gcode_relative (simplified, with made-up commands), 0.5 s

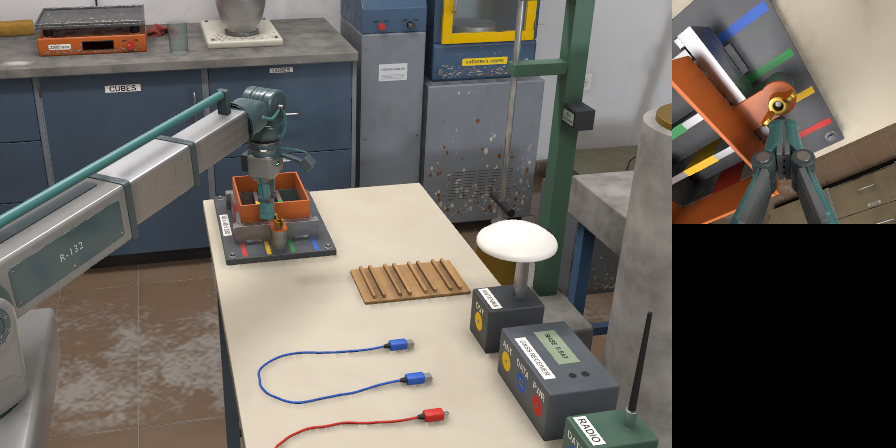R 534 592 92, 0 0 -100, -49 -87 0, 0. Base. Camera 341 -971 804, 19 88 -43, 98 -21 0

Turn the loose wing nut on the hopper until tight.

G91 G1 X29.3 Y-42.4 Z-1.0 A0.2 B0.1 C20.7 S0.0
